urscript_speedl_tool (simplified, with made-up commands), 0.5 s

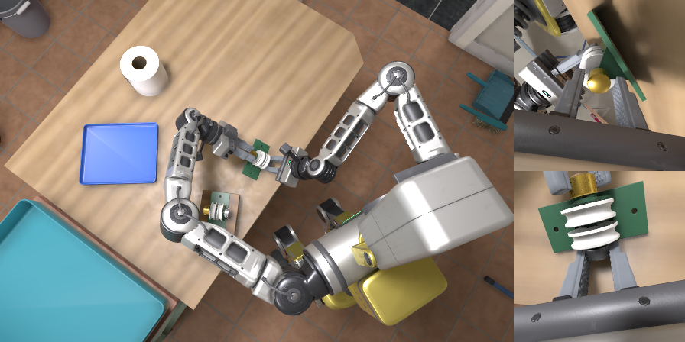R 43 1000 228, -63 74 24, 36 1 93, 24. L -19 959 253, 79 54 -29, -9 57 82, 34. Base. Camera 1026, 0 98 20, 100 0 0

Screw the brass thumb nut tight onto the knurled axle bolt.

right: speedl(in_tool([0.000, 0.000, 0.000, 0.00, 0.00, 0.00]), a=5)
right: rq_move(254)
left: speedl(in_tool([0.000, 0.000, 0.000, 0.01, 0.00, -1.91]), a=5)
left: rq_move(176)
set_base([0.000, 0.000, 0.000])
